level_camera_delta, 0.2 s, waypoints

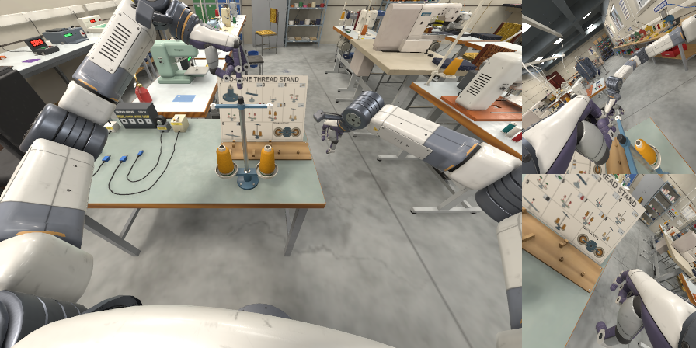R 245 418 523, 0 100 0, 0 0 100, 41, tips 15 8 117, 15 86 118, 6 44 74, -9 41 66, -22 39 59. L -57 176 465, 33 94 -9, -94 33 0, 0, tips 23 -46 81, 18 -48 125, 6 -44 75, -10 -40 67, -23 -38 62. Camera 559, 0 74 67, 100 0 0

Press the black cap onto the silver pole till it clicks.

R500500500500500500501t500500500i500500500m500500499r500500500l500500500 L500509500t498502499i499500500m500500499r500500499l500500497
